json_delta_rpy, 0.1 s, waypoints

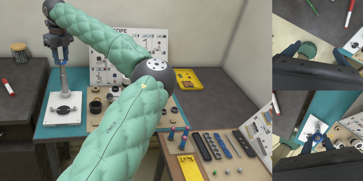R 923 -54 207, 0 0 -100, 85 -52 0, 37. L 671 239 255, 0 0 -100, 50 -87 0, 110. Camera 117 -381 680, 81 0 -59, 7 -99 10

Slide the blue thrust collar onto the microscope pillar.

{"right": {"position": {"x": -0.1, "y": 0.0, "z": -16.7}, "rotation": {"roll": 0.1, "pitch": 0.1, "yaw": 0.7}, "grip": 0.28}, "left": {"position": {"x": 0.0, "y": 0.2, "z": -0.1}, "rotation": {"roll": 0.1, "pitch": 0.0, "yaw": -0.4}}}
